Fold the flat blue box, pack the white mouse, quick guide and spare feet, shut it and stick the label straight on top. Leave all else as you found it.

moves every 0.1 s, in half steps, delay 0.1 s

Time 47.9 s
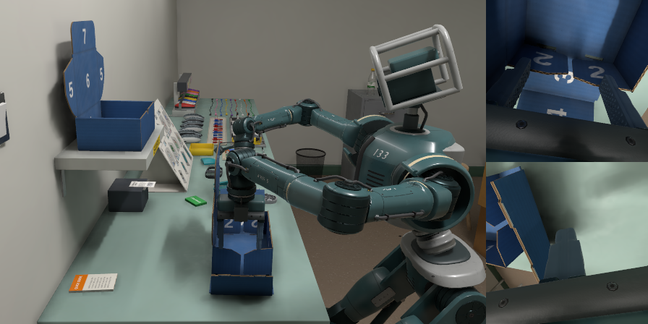C517 R504643600501587451500549587000e561588676 L504636511499600499600501501081e551584453

R498576440478502500500e480530488
R498548440484502500500
R498514440490500500500
R498476452490500502500
R500452462486500502510
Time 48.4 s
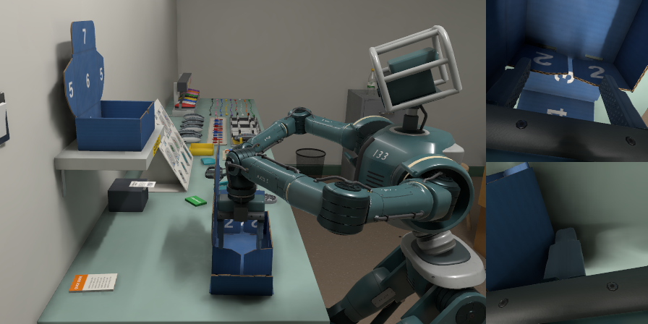C517 R504651586501580440500560580000e555592672 L504636512499600499600501501080e551585453

R500448456482500500506
R500454450482500500516 L500512500
R500464450488500500500
R500468454496500500528
R500470460
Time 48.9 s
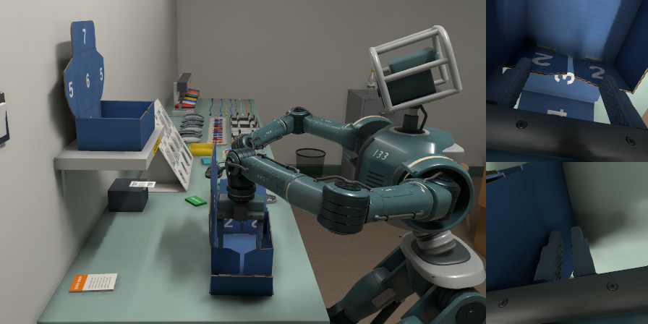C517 R504639574501572431500569572021e552591670 L504636511499600499600501501080e551585453

R498474468498500502523
R498480474498500500500e486484484
R498486474500500500519
R500496468 L502514502502500498500
R502506460500500500518
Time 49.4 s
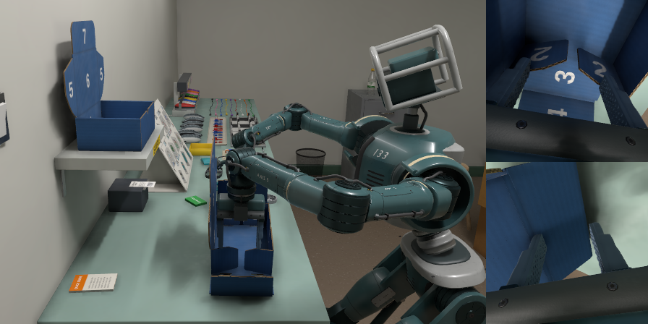C517 R504634568500572430500570572056e550588666 L504636511499600499600501501081e551584453

R502516458504500498500
R500524460512498498500
R502528466522498502500 L494514506
R498528476532500506500
R496522492536500508497
